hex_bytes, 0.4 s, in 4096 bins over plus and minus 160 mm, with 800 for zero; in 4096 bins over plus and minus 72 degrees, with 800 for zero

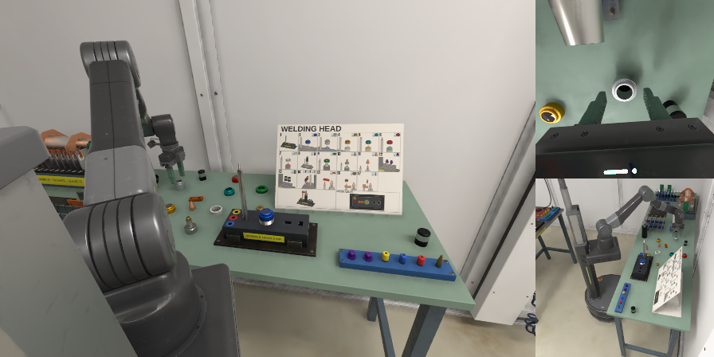R -405 449 912, 0 100 0, 22 0 98, 58. Base. Camera 504, -3 46 89, 100 6 0

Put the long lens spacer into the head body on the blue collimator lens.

80980595480080080078E800800800
